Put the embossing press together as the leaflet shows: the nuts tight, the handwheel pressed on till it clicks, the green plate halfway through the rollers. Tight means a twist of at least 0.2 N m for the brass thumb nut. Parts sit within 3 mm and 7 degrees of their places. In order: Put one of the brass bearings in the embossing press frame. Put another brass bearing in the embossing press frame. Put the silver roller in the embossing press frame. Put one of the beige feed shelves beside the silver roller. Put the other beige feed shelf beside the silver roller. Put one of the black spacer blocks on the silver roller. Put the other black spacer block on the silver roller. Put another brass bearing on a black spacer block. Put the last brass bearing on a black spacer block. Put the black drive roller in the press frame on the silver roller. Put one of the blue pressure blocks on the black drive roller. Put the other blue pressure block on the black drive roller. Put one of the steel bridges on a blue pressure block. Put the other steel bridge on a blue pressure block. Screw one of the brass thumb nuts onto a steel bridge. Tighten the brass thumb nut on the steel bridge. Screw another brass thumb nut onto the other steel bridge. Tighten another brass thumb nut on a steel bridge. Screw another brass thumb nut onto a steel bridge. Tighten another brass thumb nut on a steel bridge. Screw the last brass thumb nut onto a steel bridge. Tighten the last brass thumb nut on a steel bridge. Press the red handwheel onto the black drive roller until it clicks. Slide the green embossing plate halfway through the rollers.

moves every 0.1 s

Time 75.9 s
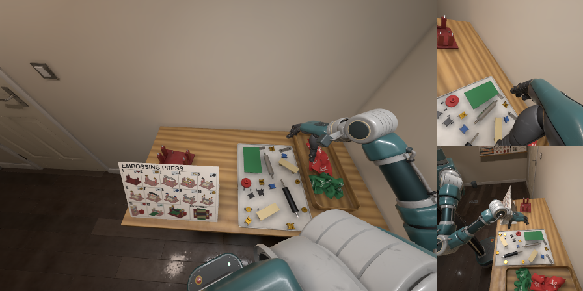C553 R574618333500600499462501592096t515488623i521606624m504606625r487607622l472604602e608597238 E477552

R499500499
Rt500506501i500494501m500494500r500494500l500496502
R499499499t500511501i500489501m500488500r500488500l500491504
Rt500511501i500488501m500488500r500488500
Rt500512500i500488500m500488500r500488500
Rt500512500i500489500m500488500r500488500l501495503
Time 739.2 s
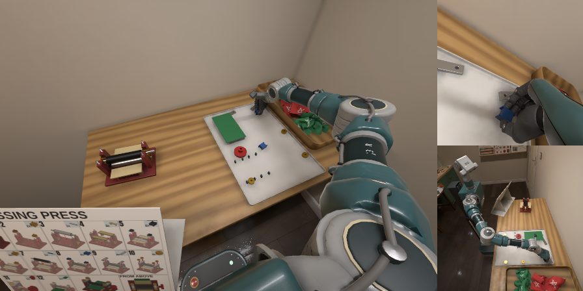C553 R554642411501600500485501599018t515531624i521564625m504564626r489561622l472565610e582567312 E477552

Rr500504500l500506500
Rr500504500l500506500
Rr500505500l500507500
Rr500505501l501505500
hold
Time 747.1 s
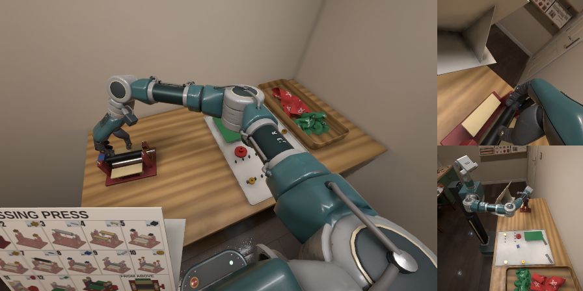C553 R418614328499600498414498449038t515520625i521573626m504573625r488573622l473576609e517567325 E477552

R565500498500480499500
R565500498500479499500
R565501499499479499500
R565501499499478499500e542502499
R565501499500477499500e539498498
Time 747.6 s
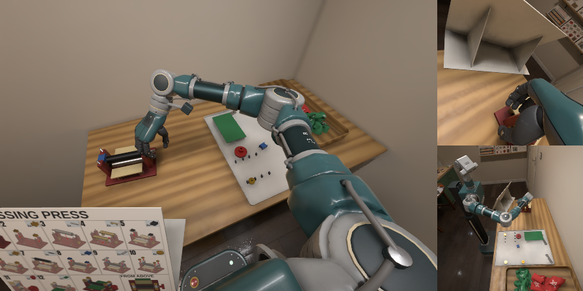C553 R452614327500600497438498422037t515520625i521572626m504573625r488573622l473575609e541569326 E477552

R564500499500477499500e537499496
R564501499499478499500e537499494
R565501499499479499500
R565501499500479499500
R565500498500480499500
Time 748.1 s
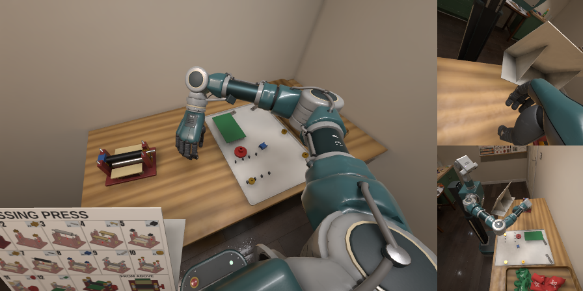C553 R485614327501600497472498404037t515520625i521572626m504573625r488573622l473575609e562568322 E477552

R564501498500481499500e538495486
R564503499499482499500e538493484
R562507499499484499500
R550518499500487499500
R535527499500491499500
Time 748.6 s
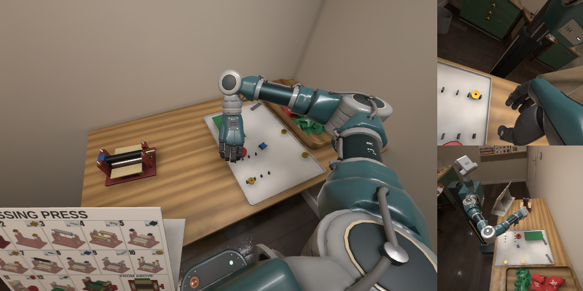C553 R516617326501600497501497400037t515520625i521572626m504573625r488573622l473575609e581566314 E477552

R518521499
R506508500500498499500
hold
hold
hold
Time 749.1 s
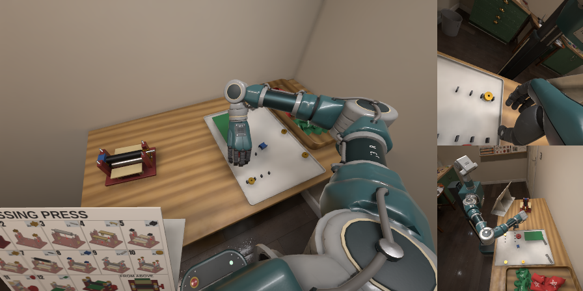C553 R521623326503600497506497400037t515520625i521572626m504573625r488573622l473575609e583568312 E477552

hold
hold
R498499499
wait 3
B500499501
B500496510
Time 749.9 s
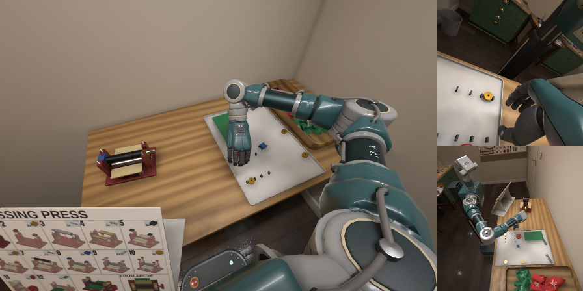C553 R521623327503600497506497400037t515520625i521572626m504573625r488573622l473575609e583568312 E477552

B500490526
R500500499 B501482544
B502476558
B503472566
B503472569
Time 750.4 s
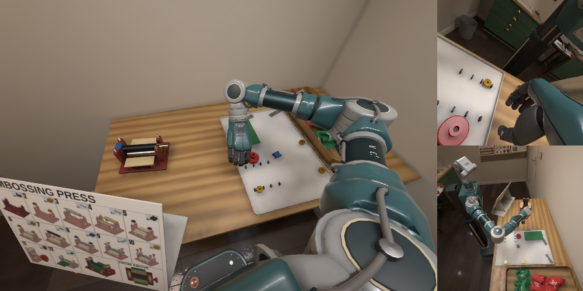C553 R521623327503600497506497400037t515520625i521572626m504573625r488573622l473575609e584568310 E477552

B503474565
B502478556
B501484541
B500491523
hold
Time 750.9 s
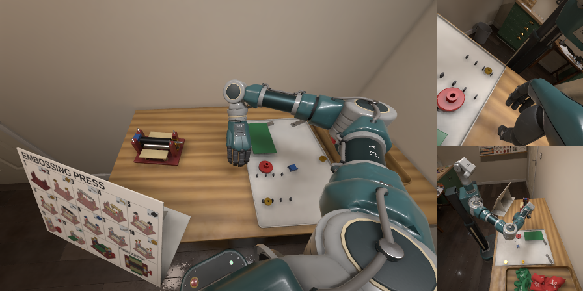C553 R520623326503600497506497400037t515520625i521572626m504573625r488573622l473575609e582568312 E477552

hold
hold
hold
hold
E492503
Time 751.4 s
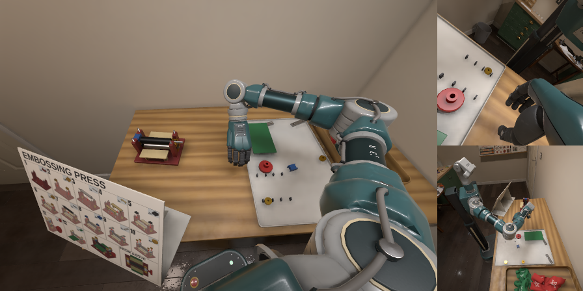C553 R521623326503600497506497400037t515520625i521572626m504573625r488573622l473575609e582568312 E477552

E473512
E452521
E444525
E456519
hold
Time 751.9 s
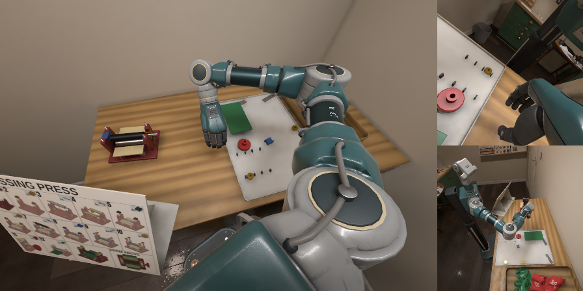C558 R499621330503600498527497404037t515520625i521572626m504573625r488573622l473575609e562566329 E465557

hold
hold
hold
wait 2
R506491500500507500500t500498500i500502500m500502500r500502500l500502500
R514484502500516500500t500494500i500507500m500506500r500507500l500506500
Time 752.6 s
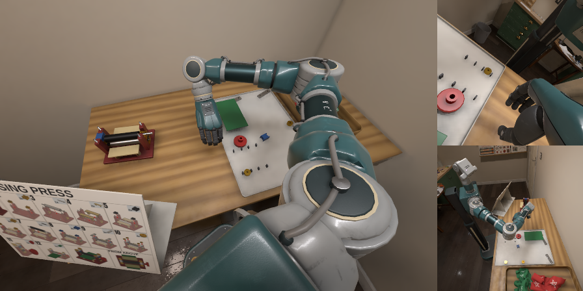C559 R498619330503600497526497403038t515520625i521573626m504574625r488574622l473576609e562565330 E464558

R523488504501528500500l500506500
R527499505501536500500r500504500
R528504505500540500500
R526505505500540501500
R524504505501541501500
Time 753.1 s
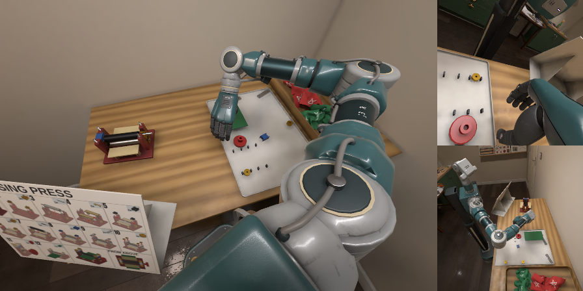C559 R510618333502600497465498406049t515515625i521579626m504579625r488580622l473582609e583560319 E464558

R523503504501541500500
R522503504500540500500
R522504504500540500500
R522504504501541500500
R522503503501541500500e526480461
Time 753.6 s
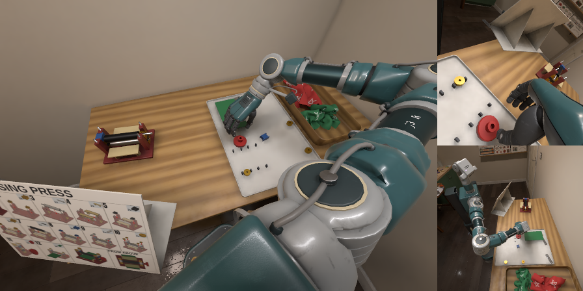C559 R522620336501600498411499455050t515515625i521579626m504579625r488580622l473582609e600550300 E464558

R521503504501540500500
R521503505501540500500
R522504504501541500500
R522504504501541500500
R522504504500539500500
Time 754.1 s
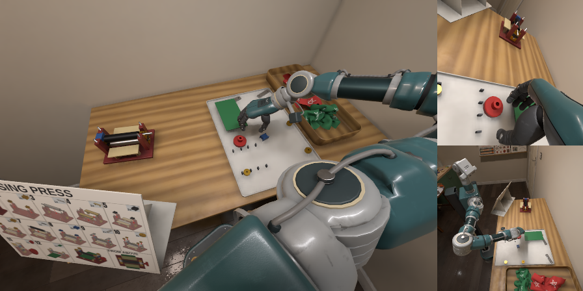C559 R534622339500600499404500526050t515515625i521579626m504579625r488580622l473582609e608539282 E464558

R522505505500537499500e501473483
R520505505500533499500e496473492
R517505504500528500500e497482495
R515505503500526500500e502496492
R515508503500524500500e507512489
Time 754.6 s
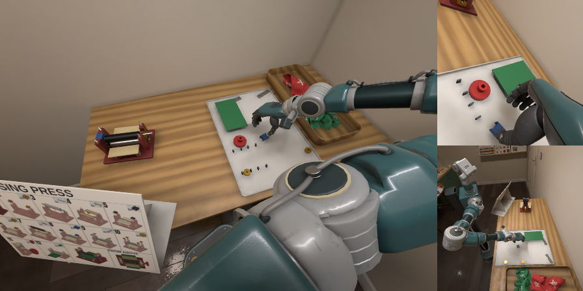C559 R544625341500600499432501574050t515515625i521579626m504579625r488580622l473582609e608529277 E464558

R516512504501522499500
R512511504501516499500
R505505502501508500500
hold
hold
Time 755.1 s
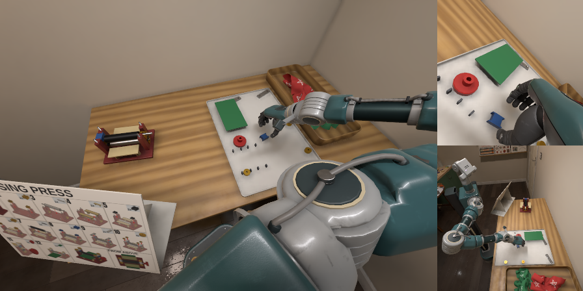C559 R549629343500600500451500587050t515515625i521579626m504579625r488580622l473582609e611535273 E464558

R499501499t500502500i500499500m500499500
R499510499500500499500t500507500i500495500m500495500r500495500l500496500
R498519499
R498523499i500494500m500495500r500495500l500496500
R499520500t500505500i500494500m500495500r500495500l500496500
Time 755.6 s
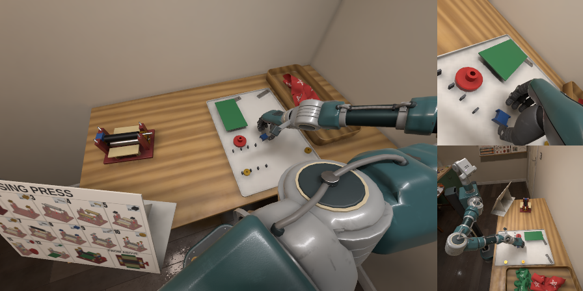C559 R549636343501600499451501587037t515521625i521573626m504573625r488574622l473577609e611539276 E464558

R499515499i500494500m500495500r500495500l500496500
R499510499t500505500i500494500m500495500r500495500l500496500
R499505499t500505500i500493500m500495500r500495500l500496500
Rt500505500i500493500m500495500r500495500l500495500
Rt500505500i500493500m500495500r500495500l500495500
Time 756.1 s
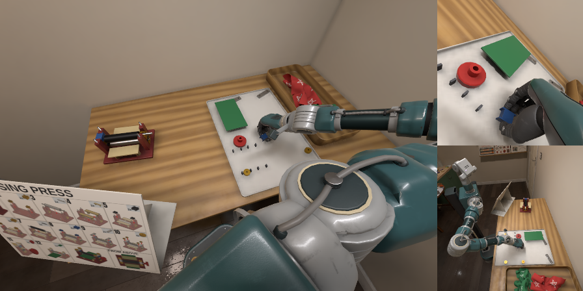C559 R549640343501600499451501587022t515528625i521563626m504565625r488566622l473570609e610542278 E464558

R500500499t500503500i500498500m500495500r500495500l500495500
Rt500500499i500499499m500495500r500495500l500495500
Rt501506498i500495498m500499499r500493500l500492500
Rt501513497i500491498m500499499r500494500l500491500
Rt502519495i500490497m500498498
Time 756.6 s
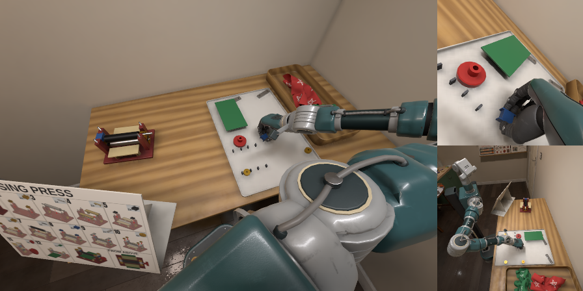C559 R549640343501600499451501587019t515529625i521562626m504563625r488557622l473559609e610542278 E464558

Rt502519495i500489497m500496498r500503500l500503500
Rt502517495r501503500l499506501
Ri499491497r501503500l499506501
Rr501504500l500506501
Rl500506500
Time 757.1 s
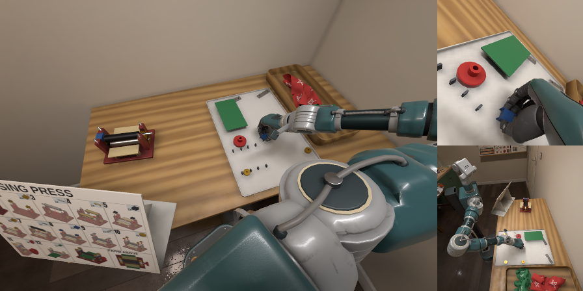C559 R549640343501600499451501587018t515530624i521562626m504564625r489562622l472567611e610542278 E464558

Rr500504500l500506500
Rr500505500l500507500
Ri500492498r500505501l500507500
hold
hold
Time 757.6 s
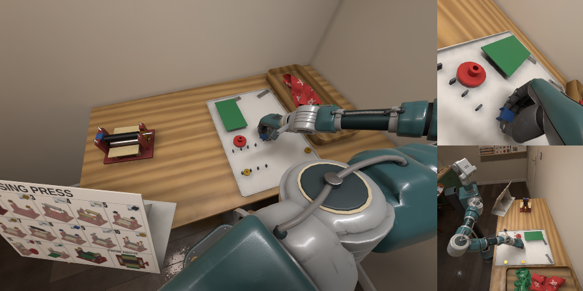C559 R549640343501600499451501587018t515530624i521563626m504564625r489568623l472576610e610542278 E464558

R496484499500499499500
R491469499500497499500
R472468497500493500500
R453478496500490500500
R439486496500486500500
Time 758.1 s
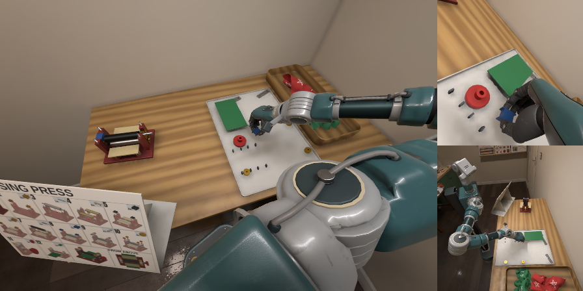C559 R536628342502600500442501581018t515531624i522563626m504564625r489568623l472576610e609539280 E464558

R437489496500484501500
R437491496500483501500
R437491495500482501500
R437490495500481500500
R437490495500481500500
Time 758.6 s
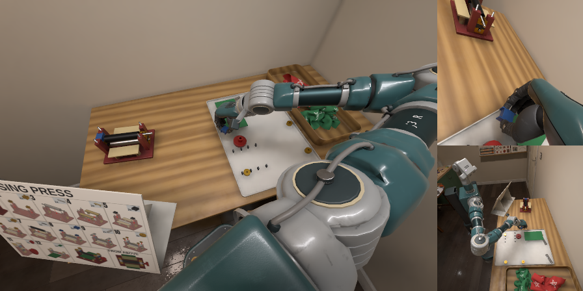C559 R503624341501600500419501558018t515531624i522563626m504564625r489568623l472576610e600550301 E464558

R437490495500480501500
R437490495500480501500
R438490496500480501500e456519538
R438490495500480501500
R438489495500480501500
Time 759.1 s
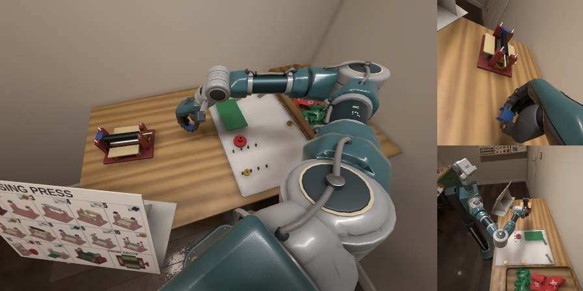C559 R471619339500600499403501526018t515531624i522563626m504564625r489568623l472576610e578562322 E464558

R438490494500481501500
R438490495500482500500
R438490495500483500500
R439491495500485501500e438502516
R442493495500487501500e442503510
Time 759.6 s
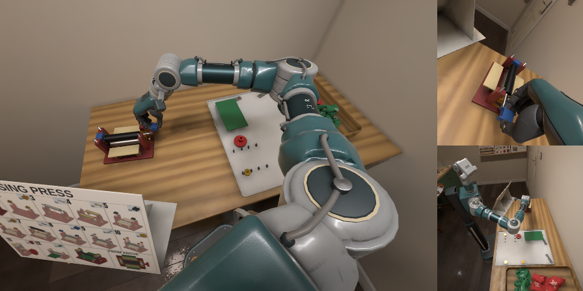C559 R439614337501600498400501495018t515531624i522563626m504564625r489568623l472576610e547567334 E464558

R453500496500490501500e451504505
R465506497500494501500
R482506498
hold
R500500499501500500500
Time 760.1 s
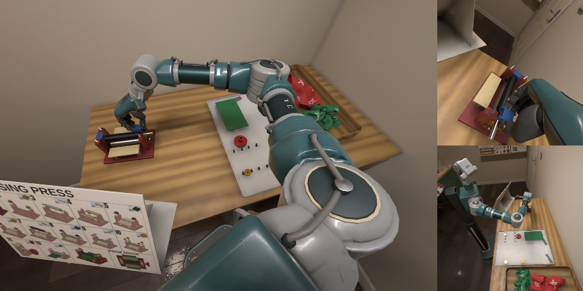C559 R427616337500600498401500487018t515531624i522563626m504564625r489568623l472576610e532568336 E464558

hold
hold
R500500498500500501500
R501501498499500502500
R502503498
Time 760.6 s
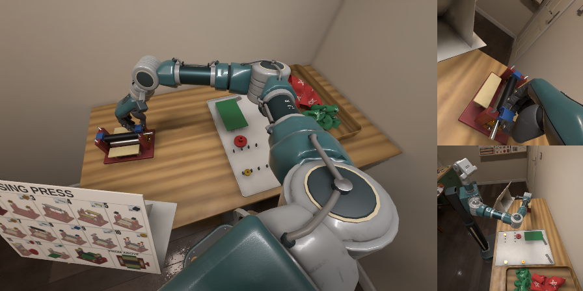C559 R427617337499600498401499487018t515531624i522563626m504564625r489568623l472576610e532569336 E464558

R501505499
R500507499
R499509498
R499508498
R500506498
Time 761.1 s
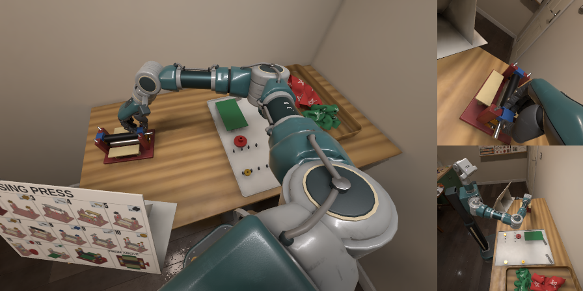C559 R427621337499600498401499487018t515531624i522563626m504564625r489568623l472576610e532571335 E464558

hold
hold
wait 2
Rt501512497i500493499m500496499r500503500l501503500
Rt500504499i500498499m500499499r500501500l500501500
Rt500499500i500501500m500501500
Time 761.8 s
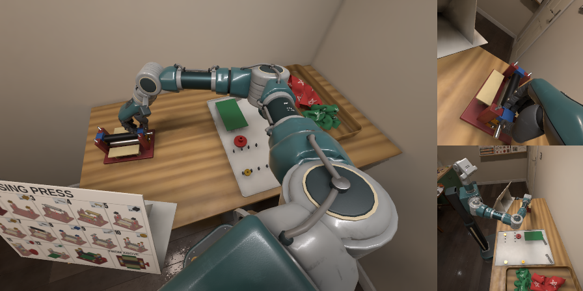C559 R427621337499600498401499487019t515530624i522564627m504565626r489570623l473578610e533571335 E464558

Rt500499500m500501500l499500500
Rt500498500i500502500m500502500r500501500l500502500
Rt500498500i500502500m500503500r500503500l500503500
Rt500494500i500506499m500505500r500506500l500506500
Rt500493500i500508499m500506500r499506499l500509499
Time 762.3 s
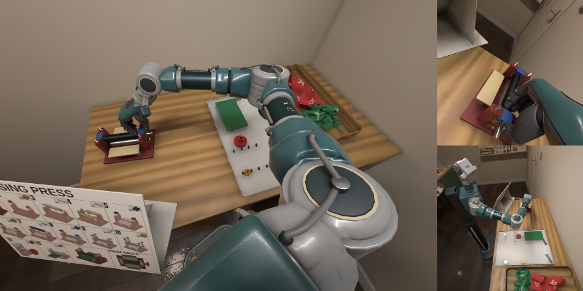C559 R427621337499600498401499487027t515527624i522568626m504569626r489573623l472582611e533571335 E464558

Ri499506499r499502499
Rr499499499l500503499
Rl500499500
Rl500498500
Ri500499500l499500499
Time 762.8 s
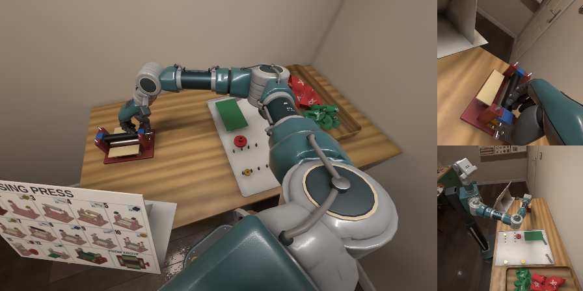C559 R427621337499600498401499487037t515521624i521573625m504573626r488574621l472586610e533571335 E464558

Rl500499500
R500497499l500498500
R500485499l500496500
R500470499l500496500
R499460498l500494500
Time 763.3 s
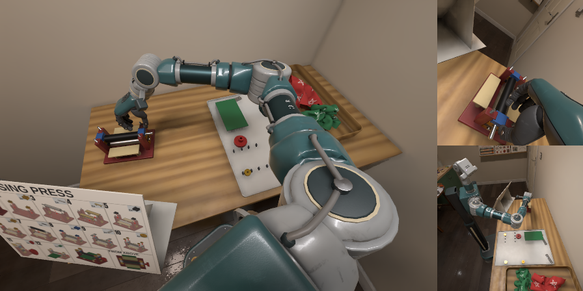C559 R427613337499600498401498487037t515521624i521572625m504573626r488574621l472582609e533569336 E464558

R500461498l500494500
R500474499l500494500
R500490499
hold
hold
Ri500501500
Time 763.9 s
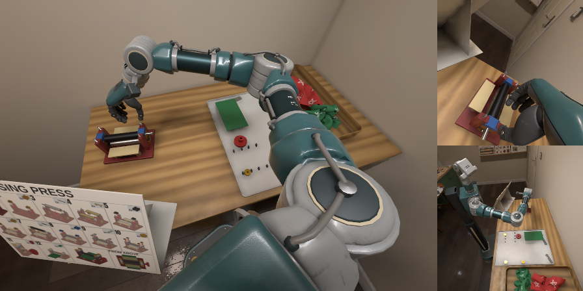C559 R427604337499600498401499487037t515521624i521572625m504573626r488574621l472575609e532565336 E464558

Rt501496501i500505501m500496498r500498500
Rt500486502i498516502m500483487r500488495l501495499
Rt500475500i496525500m501475471r501473478l504478490
Rt500473498i495526497m502477456r502470459l507464469
Rt500480497m502488468r503480457l505473458
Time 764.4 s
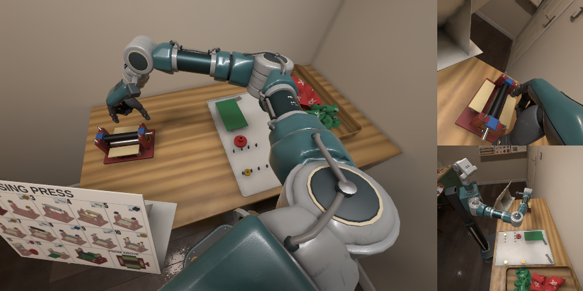C559 R427604337499600498401499487064t515494625i516602625m506545586r489542589l478543588e532565336 E464558

Rm501499483r501493472l502488466
Rm500500493l500499481
Rr500500497
R502500500500501500500t500507502i499498501m500499497r500501495l500500496
R515501507500506500500t500512501i499492501r500501496
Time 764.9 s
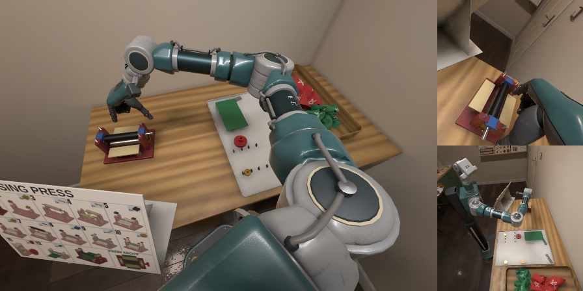C559 R428605337499600498401499488067t515491624i515603624m506544575r490540568l478539560e532565336 E464558

R530503516500511500500t500515501i500488501e532495499
R545504524501518500500t500511500i500489500e545495496
R552504529501522500500t500510500e551496492
R555505530500526500500t500512500i500492500e553496488
R555506531500528499500t500511500i500488500
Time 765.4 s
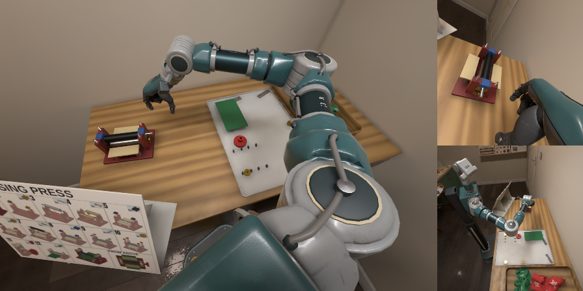C559 R452607351498600499403498525039t515512625i515586626m506544574r490540566l478539559e555563333 E464558

R555506531500530499500t500509500i500489500
R555505531500532499500t500502500i500491500
R555505531500534499500t500501500
R555505531501534499500t500498500i500499500
R555505531501535499500t501504499i501495499m500500499r500500499
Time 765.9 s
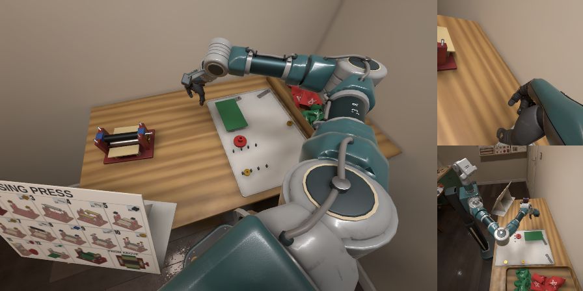C559 R481610368499600500434499575029t515516625i515576626m506544574r490540566l478539559e575560324 E464558

R555505531500536500500t500502500i500499500m500500501
R555505531500537500500m500500501
R555505531500537499500
R554505531500536499500i500501500
R554505531500535499500e506495496
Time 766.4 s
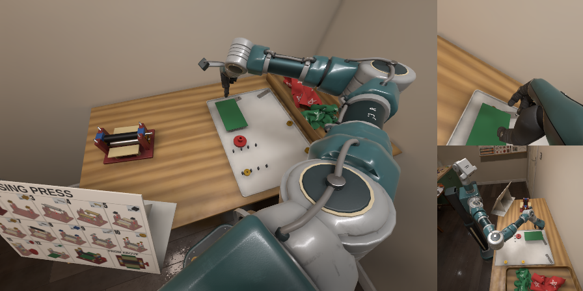C559 R510613384499600501493499600026t515518625i515575626m506544575r490540566l478539559e584559318 E464558

R555505531500535499500
R555504531500534499500
R555506531500533499500
R555505531500532499500
R554506531500530499500
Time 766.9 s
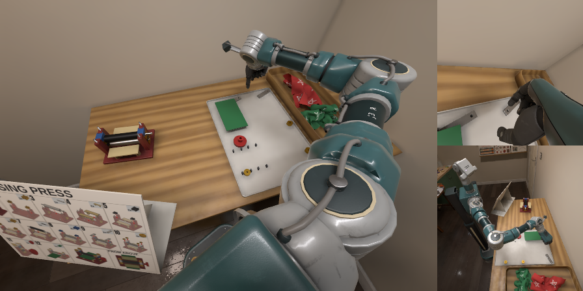C559 R539615401501600501550499586027t515518625i515575626m506544575r490540566l478539559e584558317 E464558

R553509530500527499500
R548520527500525499500
R540531523500522500500
R524537514500514500500e482511511
R511535506500507499500
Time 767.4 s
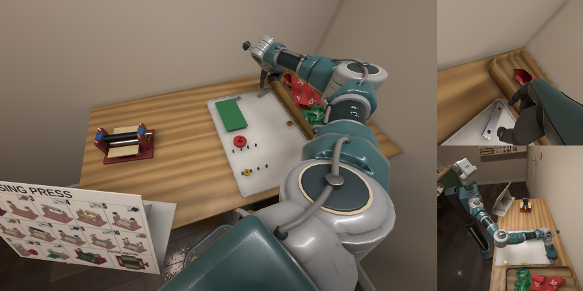C559 R560629412502600499578499563027t515518625i515576626m506544575r490540566l478539559e577563322 E464558

R502520501501503499500
R500507498
R499500498
hold
R499501499
